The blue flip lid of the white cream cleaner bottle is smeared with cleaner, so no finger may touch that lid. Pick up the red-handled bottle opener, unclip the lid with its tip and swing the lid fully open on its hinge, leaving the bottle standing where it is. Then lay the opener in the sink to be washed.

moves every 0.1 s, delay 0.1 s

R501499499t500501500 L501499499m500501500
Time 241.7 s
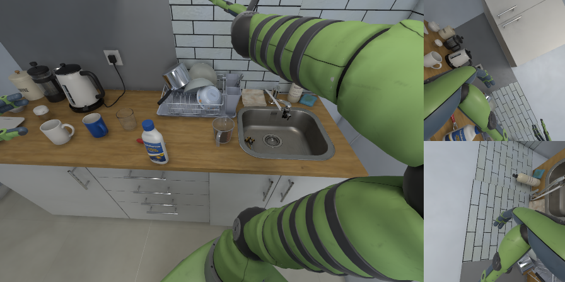C546 R511526411447484583573541555118t515472641i523610644m506610644e548523260 L400557324578487562562498422118t515527641i523390644m506390644e409525193

R500499500500496497500t500506502i500494500m500494500 L499499501501501500500t500496502i500505500m500505500
R498498502501491491500t500511502i500488500m500488500 L498499503502503501500
R494496504501486487500t500511504i500488500m500488500 L495500506502504502500i500505500m500505500
R489496506502483483500t500511501i500488500m500488500 L492501509503505502500t500495501i500505500m500505500
R484495507502481482500t500509499i500488500m500488500 L490502512503505502500t500497501i500501500m500501500
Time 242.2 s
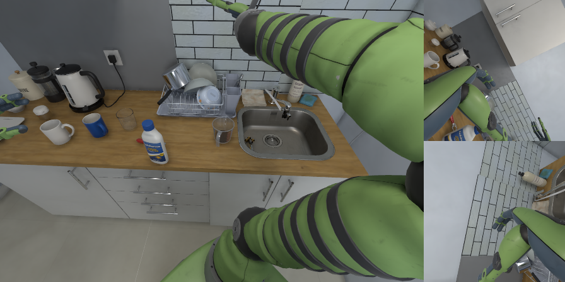C546 R509525412436489576570533564095t515486645i523596644m506596644e549523261 L399557325580487559559501419110t515522643i523397644m506397644e406525196

R479495509503481482500t500505498i500488500m500488500 L488502514503506502500t500491502i500505501m500502500
R475495510503481482500t500505500i500488500m500488500 L488503516502505502500t500498500i500502500m500502500
R472496510503481482500t500506501i500488500m500488500 L488504516502505502500t500495501i500504500m500503500
R469497510504481482500i500488500m500488500 L489505516501504502500t500488502i500509500m500506500
R466498509505481482500t500507499i500489500m500489500 L490506516501504502500t500502499i500499500m500501500
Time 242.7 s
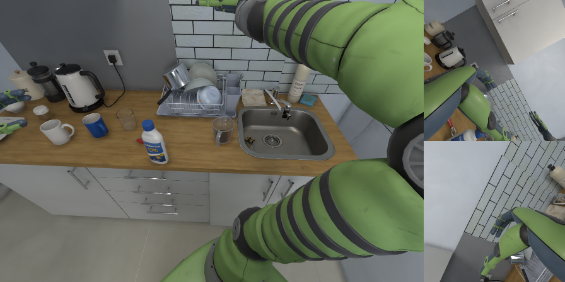C546 R498525415418505557557514581065t515495644i523575644m506576644e548521269 L394558331584488553553505416095t515512645i523404644m506401644e399528204

R464499509505481483500t500507501i500495500m500495500 L491507516501504502500m500498500
R463500509506481483500t500511502i500497500m500497500 L491507516501504502500m500497500
R461503508506481483500t500512502 L491508515501504502500
R461505507507481483500t500507501 L491509515501504502500t500500499
R461508505508481484500t500504501i500495499m500497499 L492509514501504502500
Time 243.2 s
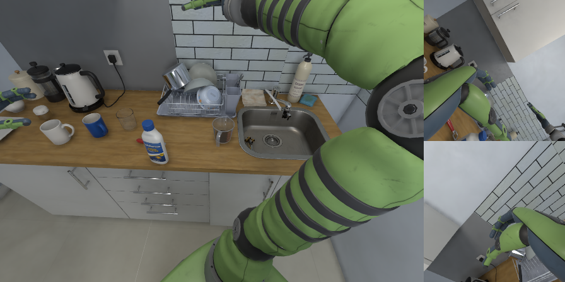C546 R483527418409522536536497593045t515509646i523569644m506569644e551521282 L391562337587490548549507413103t515518644i523400644m506400644e393531212

R461509504508481484500t500501500i500499500m500499500 L493510514500504503500
R461512503509481484500t499503500i500501500 L493510514500503503500
R462514502509481484500 L493510515500503503500
R462517501509481485500t500503500i500498499m500499499 L493510515500503502500
R463518500509480485500t501511501i499492498m500496499 L494511515500504502500
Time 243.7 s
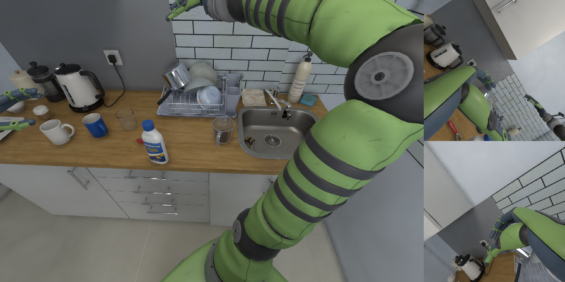C546 R468533418410540516509481598040t515513647i523567643m506568643e552522296 L388566343590493543544509411104t515519643i523400644m506400644e388535220

R464520499510480485500t500501500i500499500m501500500 L495512514500504502500
R464521497510480485500i500504501m500502501 L495512513500504502500
R465523496510480486500 L495513513500503502500
R466525495511480487500 L495512513500503502500
R468528494511480487500 L496513513499503502500
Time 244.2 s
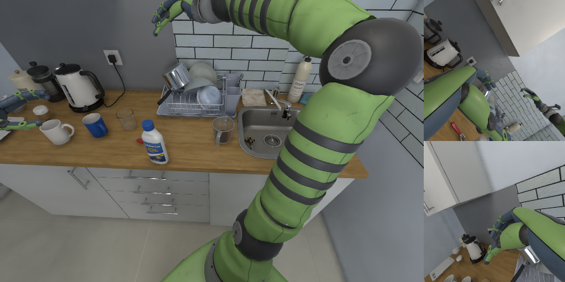C546 R454542416417556499478470593039t515514647i523568644m506568644e551524310 L386571348592495539539510408104t515519643i523400644m506400644e384540227

R469529494511480487500 L496513513499504503500
R470531493511480487500 L497513513499504503500
R472532492511480488500 L496513513499504503500
R473534491512480489500 L497514513499503502500
R474534490512479489500 L497514512499503502500
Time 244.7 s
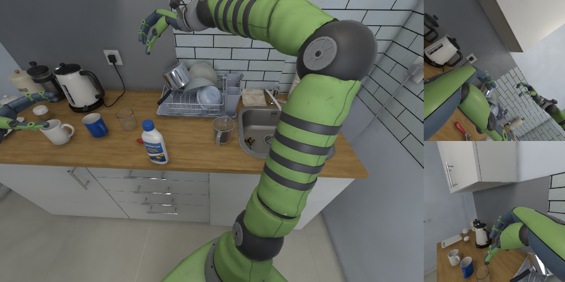C546 R443556414430570488449463578039t515514647i523568644m506568644e548528322 L384577353594499534534509406104t515519643i523400644m506400644e381544234

R474535490512479489500 L497514512500504502500
R475536490512479489500e490515534 L497514512500504503500
R476536490512479490500e489516533 L498515512499504503500
R478537489511478490500 L498514512499504503500
R480537489511478491500 L499514512499504503500
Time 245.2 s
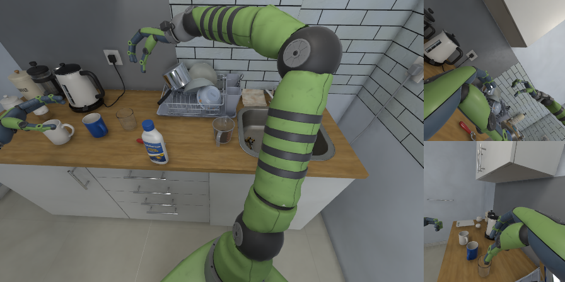C546 R434571410445582482425462554039t515514647i523568644m506568644e544533334 L383583358596503529529510405104t515519643i523400644m506400644e379550241

R480537489511478491500 L499514512499504503500
R481537489511478492500 L500515512499504503500
R482537489511478492500 L500515511498504503500
R483537488511477492500 L500516511498504503500
R484537489511477492500 L501516510498504503500
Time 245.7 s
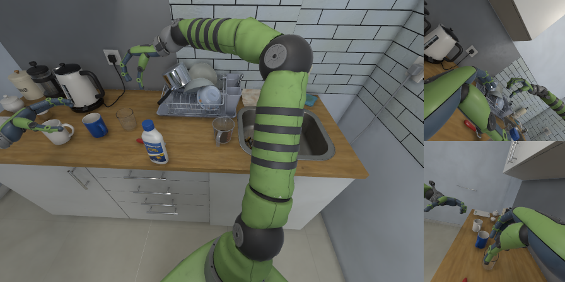C546 R428586406461590481409465523039t515514647i523568644m506568644e538539344 L383589362597507523523509403104t515519643i523400644m506400644e377555247

R486537489511477493500 L501516510498505503500
R487537489511477493500 L502515510498505503500
R489536490510477494500 L502515510498505503500
R490535490510476494500 L504515510498505504500
R491534490509476494500 L504515509498505504500
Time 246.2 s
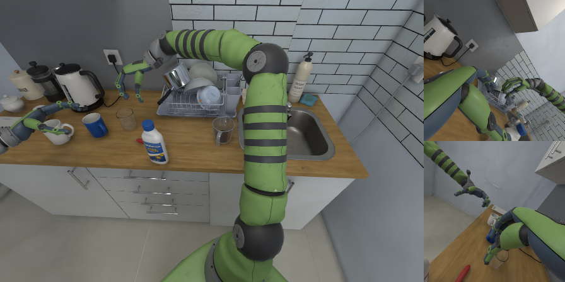C546 R423600402475596484404473489039t515514647i523568644m506568644e531546353 L384596366598511517516507402104t515519643i523400644m506400644e377561254

R492534490509476494500 L505515508498505504500
R493533490509476495500 L505515507498505504500
R494532490509475495500 L507515506498505504500
R495531491508475495500 L508513506498505504500
R496529491507475495500 L509512505498505503500
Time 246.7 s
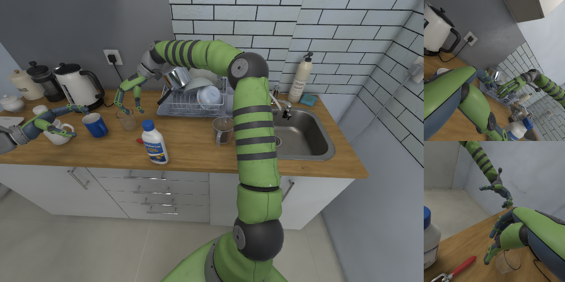C547 R423617400486599490412483456039t515514647i523568644m506568644e524556361 L388605370598517510509505401104t515519643i523400644m506400644e380569261

R498528491506475496500 L509510504498505503500
R499527491506475496500 L508509502498505503500
R500525492506475496500 L509507501498505503500
R501524492505474496500 L509506501498505503500
R502522493505474496500 L509505501498505503500
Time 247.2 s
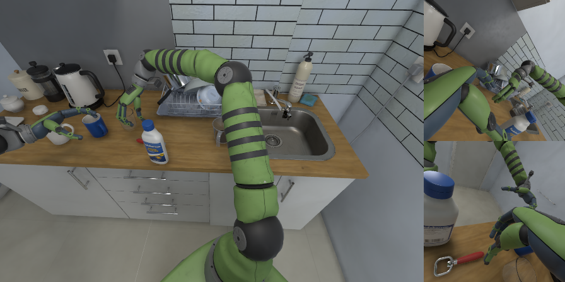C547 R423627398494600495431492428039t515514647i523568644m506568644e516564365 L391609371598521503502502400104t515519643i523400644m506400644e381572265

R502520493504474496500 L510504501498504503500
R502518494503474496500 L508502500498503503500
R503516495502474496500 L505500499499502502500
R503514495502474496500
R502512496502474496500
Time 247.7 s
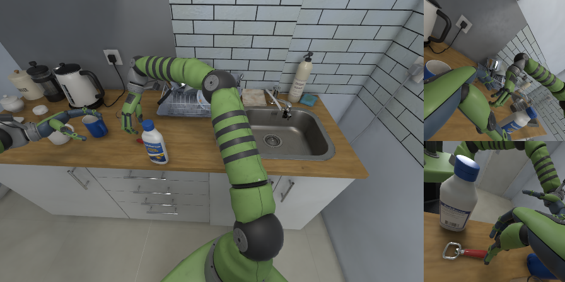C547 R424635396500600498460498408039t515514647i523568644m506568644e507571368 L394610371597524498498500400104t515519643i523400644m506400644e382572267

R502508497501479497500
R501505498
hold
hold
hold
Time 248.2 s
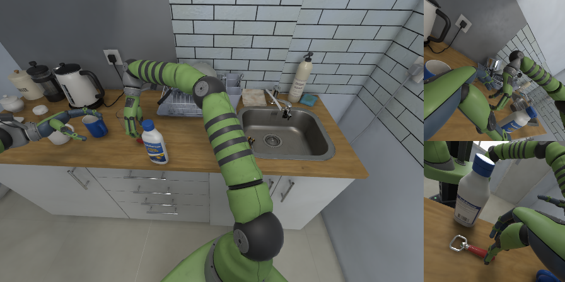C547 R425637396503600499477500403039t515514647i523568644m506568644e502575368 L394610371597524498498500400104t515519643i523400644m506400644e383573267

hold
hold
R500498498
L501498498
hold
R501498498
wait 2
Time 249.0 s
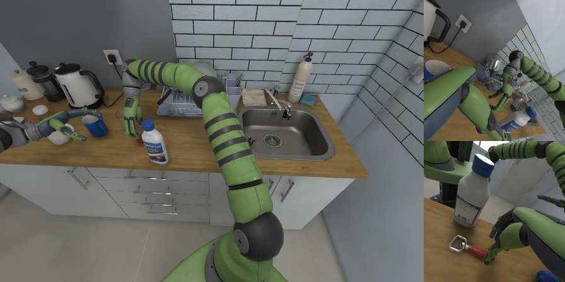C547 R425637395503600499477500403039t515514647i523568644m506568644e502574368 L394610371597524498498500400104t515519643i523400644m506400644e383572267

hold
R500512498500499500500
R500524497500498500500
R500534496
R501535496500498500500
R501531497
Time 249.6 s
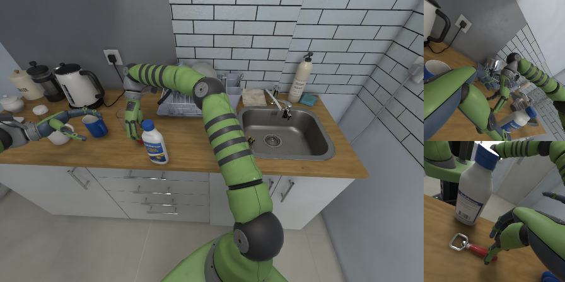C547 R425644395503600499479500402039t515514647i523568644m506568644e502577369 L394610371597524498498500400104t515519643i523400644m506400644e383572267

R501527498
R501522499
R501517499
R501511499
hold
